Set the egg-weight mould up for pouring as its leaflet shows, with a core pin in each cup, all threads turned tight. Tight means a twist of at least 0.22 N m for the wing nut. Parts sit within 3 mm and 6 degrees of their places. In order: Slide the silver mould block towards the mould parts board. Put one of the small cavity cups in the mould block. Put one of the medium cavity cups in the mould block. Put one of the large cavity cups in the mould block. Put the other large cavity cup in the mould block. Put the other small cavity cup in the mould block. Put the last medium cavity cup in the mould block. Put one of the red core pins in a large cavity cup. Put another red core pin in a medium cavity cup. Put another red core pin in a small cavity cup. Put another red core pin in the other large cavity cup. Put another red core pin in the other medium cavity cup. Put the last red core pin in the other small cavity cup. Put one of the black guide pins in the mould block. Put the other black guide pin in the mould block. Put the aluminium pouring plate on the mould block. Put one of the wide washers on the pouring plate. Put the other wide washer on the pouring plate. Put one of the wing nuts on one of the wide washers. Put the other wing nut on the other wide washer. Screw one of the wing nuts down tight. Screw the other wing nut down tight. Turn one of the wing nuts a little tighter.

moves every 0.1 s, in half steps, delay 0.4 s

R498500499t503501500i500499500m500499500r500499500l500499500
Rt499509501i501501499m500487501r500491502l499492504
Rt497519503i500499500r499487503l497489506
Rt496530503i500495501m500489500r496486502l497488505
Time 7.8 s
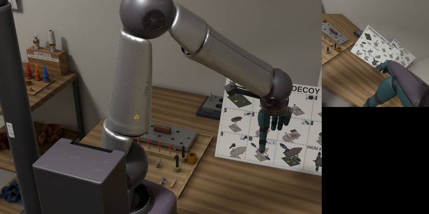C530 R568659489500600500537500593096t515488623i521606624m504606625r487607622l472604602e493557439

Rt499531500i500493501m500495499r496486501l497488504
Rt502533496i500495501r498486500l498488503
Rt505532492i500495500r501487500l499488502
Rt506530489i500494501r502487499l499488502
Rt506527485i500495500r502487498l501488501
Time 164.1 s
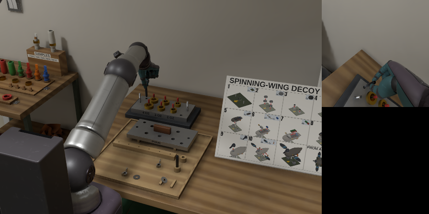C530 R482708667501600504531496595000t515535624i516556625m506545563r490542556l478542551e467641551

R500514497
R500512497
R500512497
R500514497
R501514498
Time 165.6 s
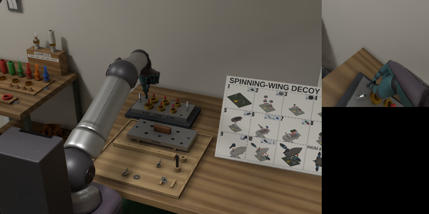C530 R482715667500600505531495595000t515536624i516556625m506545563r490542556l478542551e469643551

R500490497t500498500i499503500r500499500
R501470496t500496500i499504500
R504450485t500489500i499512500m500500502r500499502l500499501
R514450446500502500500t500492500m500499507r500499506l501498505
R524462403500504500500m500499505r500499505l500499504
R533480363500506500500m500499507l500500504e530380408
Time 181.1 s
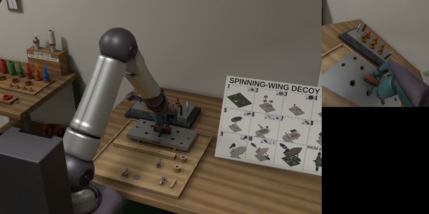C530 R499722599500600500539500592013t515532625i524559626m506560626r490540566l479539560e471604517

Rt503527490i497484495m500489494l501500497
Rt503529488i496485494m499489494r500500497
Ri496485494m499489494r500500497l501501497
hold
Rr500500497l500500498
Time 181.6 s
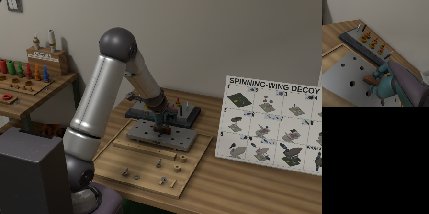C530 R499722599500600500539500592009t515533624i525556626m506557625r490540564l479539558e471604517

R501496498t503528489r500500497l500500498
R500474500
R501446506r499501497l500501498
R501418524
R502396548e508486465
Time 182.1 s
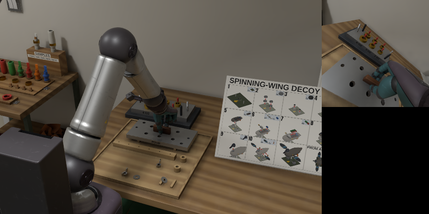C530 R499722598500600500539500592008t515533624i525556626m506557625r491540560l479540555e471604517

R501396574m499488494r500501499l500501499
R502412595503498500500
R502436611
R501456618504498498500t505528488r500502499
R501470621504498498500
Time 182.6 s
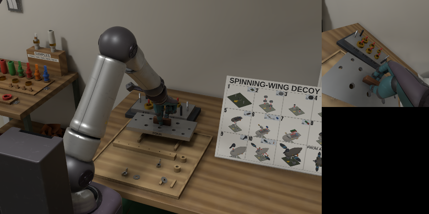C530 R499712603500600500539500592008t514533624i525556626m507558625r490541557l478541552e471602512

R503476622504498498500
R504480623
R503484622504498498500
R501492608
R501502587504498498500
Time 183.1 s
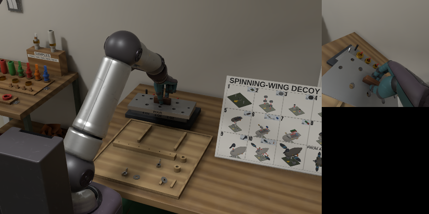C530 R500703625501600501538499593008t515533624i525556626m507558625r490543556l478542551e473608519

R501502555t505528488i495484493
R503498528
hold
hold
hold
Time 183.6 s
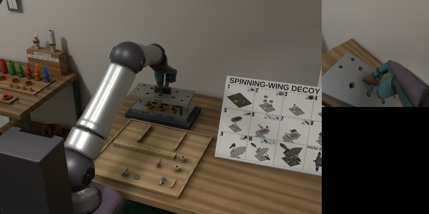C530 R500703646501600502537498593008t515534624i525556626m507558625r490543556l478542551e475621535

hold
hold
hold
hold
R501488496
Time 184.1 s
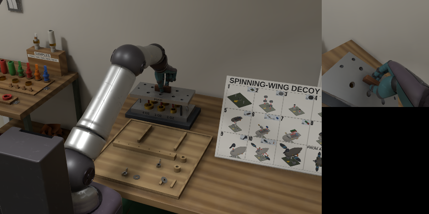C530 R500703649501600503536497593008t515534624i524556626m507557625r490543556l478542551e475624537

hold
hold
R500494497501506498500
R500498497501510498500
R500498497500510497500
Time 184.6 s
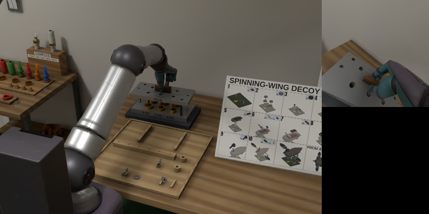C530 R500703649502600503536497593008t515534624i524556626m507557625r490543556l478542551e475624537

R500496497
Rt506528488
hold
hold
hold
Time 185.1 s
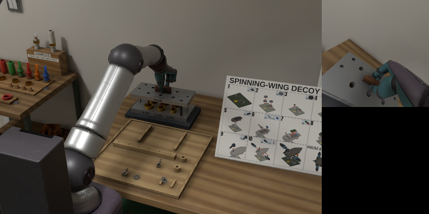C530 R500704649502600503540496591008t515533624i524556626m507557625r490543556l478542551e473624538

R500492497
R500494497503498500500
R500498497
R500502497
R501506496500500500500
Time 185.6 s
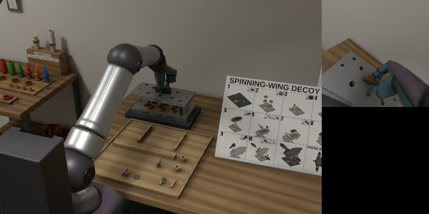C530 R500704649503600503541496591008t516533625i524556626m507557625r490543556l478542551e472624538

R501508496
R500508497
R498510496
R500492497500500500500
hold
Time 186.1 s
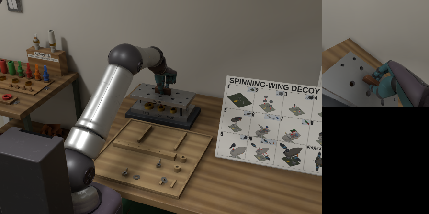C530 R500706649503600504540495591008t516533625i524556626m507557625r490543556l478542551e473624538

hold
hold
hold
hold
hold
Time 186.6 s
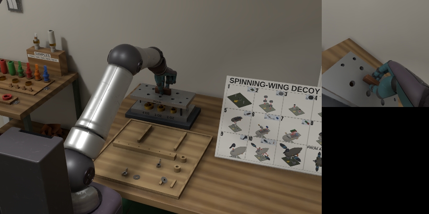C530 R500706649503600504540495591008t516534624i524556626m507557625r490543556l478542551e473625539

R500496497
R500500497
R500502497
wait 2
R500490497
R501482496
R500480497
R500480497500500500500
hold
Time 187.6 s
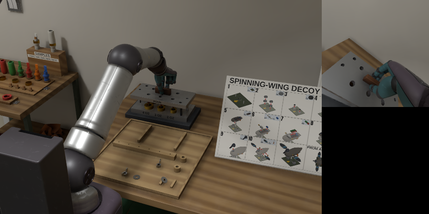C530 R500706649503600504540495591008t516534624i524556626m507557625r490543556l478542551e472625539

R500482497
hold
hold
R501488498500496500500
R501486498500492500500t504528488i496484494
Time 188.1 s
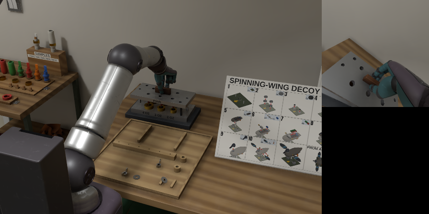C530 R500705649503600503540496591008t516533624i524557626m507557625r490543556l478542551e472624538

hold
hold
hold
hold
hold
hold
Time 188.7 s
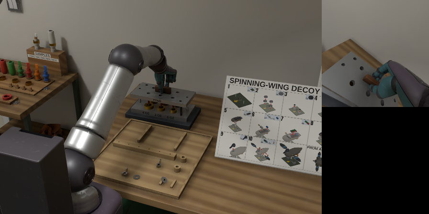C530 R500704649503600503538496593008t516534624i524557627m507557625r490543556l478542551e474624538

R501492496503494503500
R499492494505490504500
R499492494506490502500
R501490496t502527488
hold
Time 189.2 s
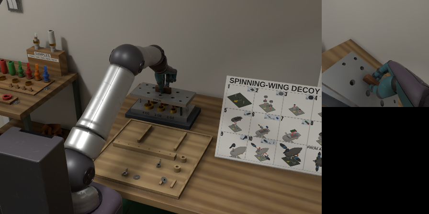C530 R501704649503600503537496593008t516534624i523557627m507557625r490543556l478542551e474624538

hold
hold
hold
R500492497500502497500
R498496496
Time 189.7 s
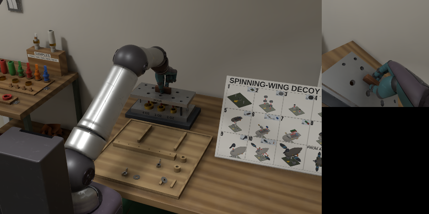C530 R500704649502600506533494594008t516534624i523557627m507557625r490543556l478542551e477624536

R498500496
R498504496
R498506499501500498500
R500508497
R500508497
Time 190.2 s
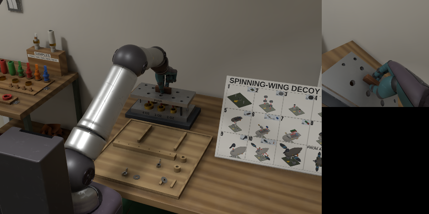C530 R500705649502600506533494594008t515534624i523557627m507557625r490543556l478542551e476624537

R500506497
R500506497
R500506497
R500508497
R500508497
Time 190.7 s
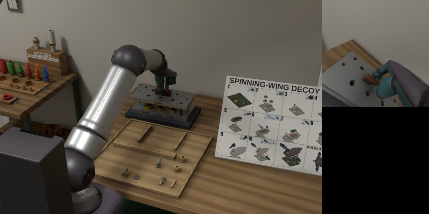C530 R500708649503600506533493594008t515534624i523557627m507557625r490543556l478542551e475625537

R500506497
R500506497
R500504497
R500506497
R501506496
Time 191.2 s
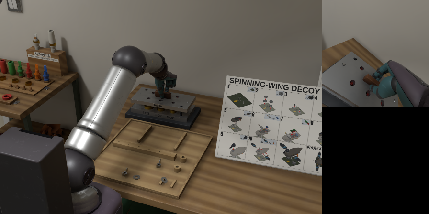C530 R500711649503600506533493594008t516534624i523557627m507557625r490543556l478542551e475626538

R501508496
R501504496
R500500497
hold
hold
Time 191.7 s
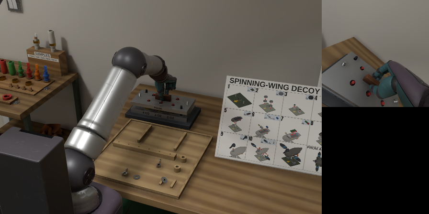C530 R500714649503600506533493594008t516534624i523557627m507557625r490543556l478542551e475627539

R500504497t501514495i499492497m499494497
Rt501500500i500500501m500500501
Rt500498500i500502500m500502500
R498498496t500497500i500506500m500504500
R500478497t500491500i499513498m500510499r500499502l500499501
R498456496t500488500i500516498m500512500r500497503l500498504
